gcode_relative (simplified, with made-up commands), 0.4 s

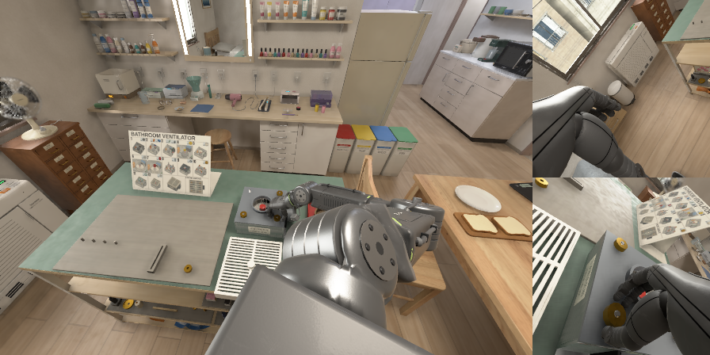R 279 -529 104, 0 0 -100, 100 0 0, 33, tips 13 17 104, 20 62 105, 5 62 105, -9 34 55, -18 33 50. L 384 414 421, 0 0 -100, -100 0 0, 81, tips 13 10 103, 18 -89 104, 3 -90 105, -11 -90 102, -24 -88 86. Base. Head -62 42. Camera 90 -75 757, 34 -66 -67, -89 -46 0

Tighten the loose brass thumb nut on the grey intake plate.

T1 G91 G1 X-0.7 Y0.5 Z0.1 A0.0 B0.0 C0.0 S25.3
T1 M100 (thumb) -0.4 3.6 0.1
T1 M100 (index) 0.0 -4.0 0.0
T1 M100 (middle) 0.0 -4.0 0.0
T2 G91 G1 X-0.2 Y0.5 Z-0.1
